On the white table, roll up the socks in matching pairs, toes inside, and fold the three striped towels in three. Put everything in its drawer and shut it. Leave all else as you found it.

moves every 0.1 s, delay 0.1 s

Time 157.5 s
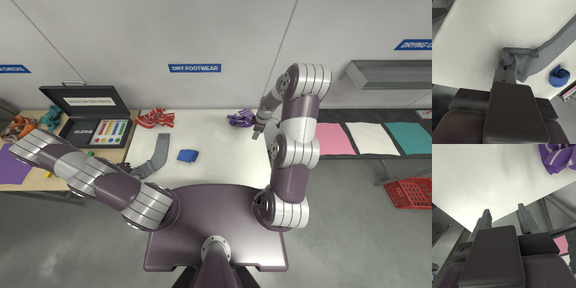C560 R553671368500600500535500594060e549557327 L381704323535590525573457553004e380585300 E500560

L500491497491500513500
L500491497490500513500
L499492498490501513500
L499494498490501513500
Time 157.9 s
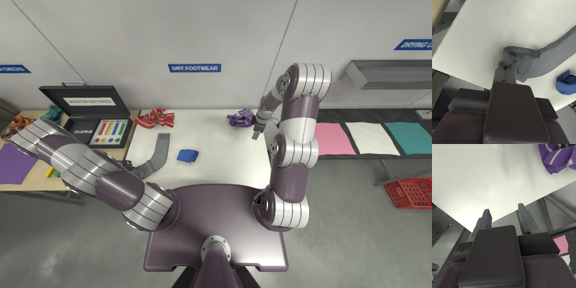C560 R553671368500600500535500594060e548557327 L380701322518598513579478557004e387578306 E500560

L501495498491500512500
L501495498492500510500
L502496499493500509500
L503497499494500508500
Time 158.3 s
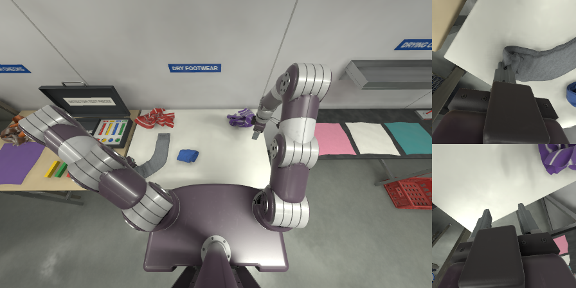C560 R553671368500600500535500594060e549557327 L380699322502600501581498558004e392574312 E500560

L503497500495500508500
L501496500495500508500
L501495500494500509500e519500510
Re499501501 L502495500492500511500e522502511
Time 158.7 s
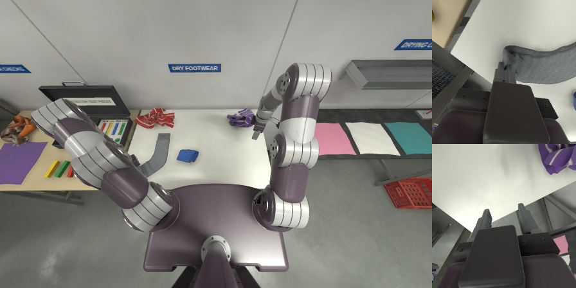C560 R553671368500600500535500594060e549557327 L381698322491599494581511558004e399574315 E500560

L502496501491500513500
L503496502491499514500
L504497502491499513500
L505498502491500513500
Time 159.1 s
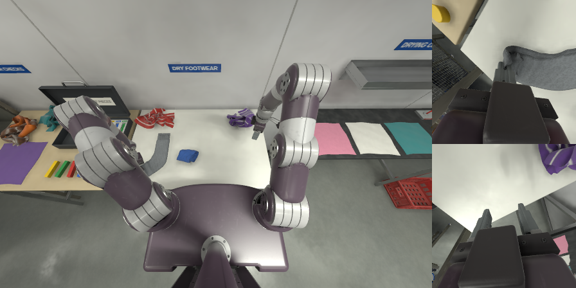C560 R553671368500600500535500594060e548557327 L382697323474595481577532556004e409576321 E500560

L506500502491501513500
L506499503491500514500
L508500504491500513500
L509500504490500513500
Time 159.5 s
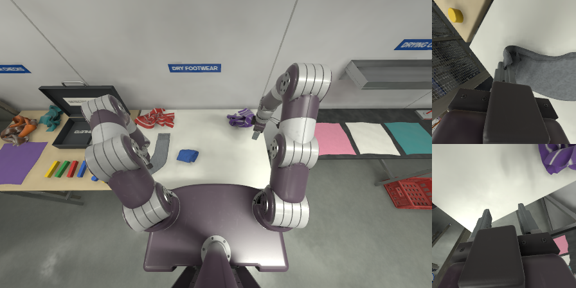C560 R553671368500600500535500594060e548557327 L385697325455583468567555549004e419582328 E500560

L509502504490500513500
L508504504491500514500
L508505504491500513500
Re499501501 L508506504492500511500e518528520
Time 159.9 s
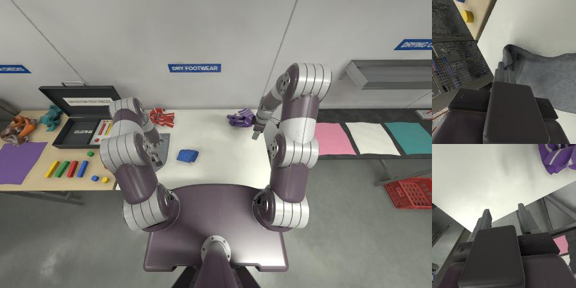C560 R553671367500600500535500594060e548557327 L388698327442570458556572541004e428593336 E500560

Re499501501 L507506503494501509500e512521523
L503503501497501505500e506512515
L501500499
hold
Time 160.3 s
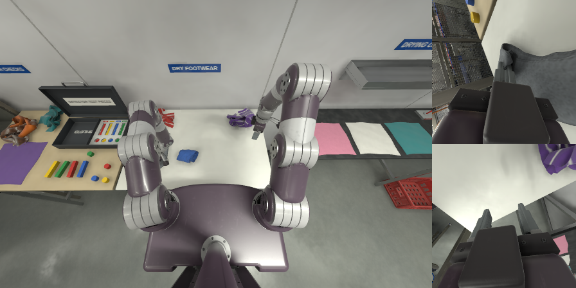C560 R553672367500600500535500594060e548557327 L390700328435560453549580535004e431599341 E500560

hold
hold
L499499498500500500510
L497498497500500500518
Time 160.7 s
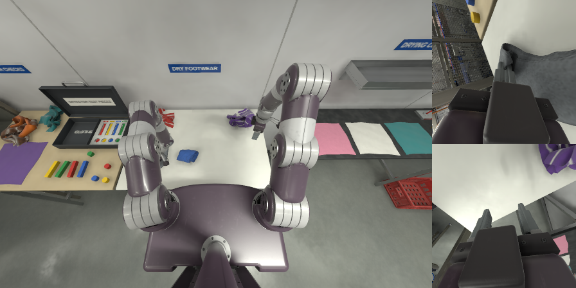C560 R553672367500600500535500594060e548557327 L390700328435560453549580535004e431598341 E500560

L497496497
L500494499
L507490504501500499500
L513487508502500497505
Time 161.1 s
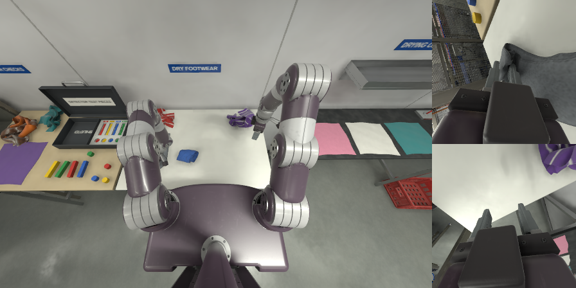C560 R553672367500600500535500594060e548557327 L389699327435560453549580535022e432596341 E500560

L516485510503500496500
L515486510503499496504
L509489505505499492500
L501493500508500488504
